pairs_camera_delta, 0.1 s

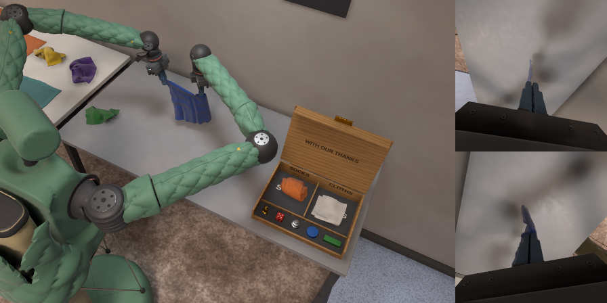R -119 -264 1731, -4 63 77, 24 76 -61, 2. L -291 -323 1776, 21 70 68, 42 -69 58, 2. Base. Camera 2258, 4 -63 -78

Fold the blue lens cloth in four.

R: position x=+4 y=-5 z=+5 rotation rx=+0.8 ry=-5.9 rz=-7.4 grip=-2 | L: position x=+5 y=-5 z=+5 rotation rx=+0.8 ry=-1.4 rz=+0.6 grip=-1 | base forward=+0 left=+0 turn_left=+0.0
